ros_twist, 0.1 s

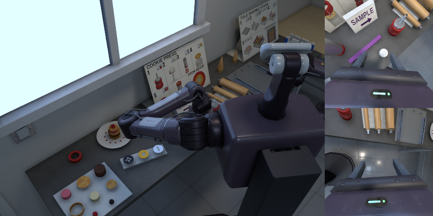R 440 -244 200, 43 2 -90, 66 -69 30, 82. L 429 100 112, 48 -16 -86, -19 -98 7, 67. Base. Camera -514 390 1136, 71 -8 -70, -11 -99 -1

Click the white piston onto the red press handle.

right_twist: {linear: {x: 0.028, y: 0.112, z: -0.074}, angular: {x: 0.37, y: -0.35, z: 0.02}}
right_gripper: {position: 0.082}
left_twist: {linear: {x: -0.024, y: -0.082, z: -0.088}, angular: {x: 0.14, y: 0.26, z: 0.36}}
left_gripper: {position: 0.067}
cmd_vel: {linear: {x: 0.000, y: 0.000}, angular: {z: 0.00}}
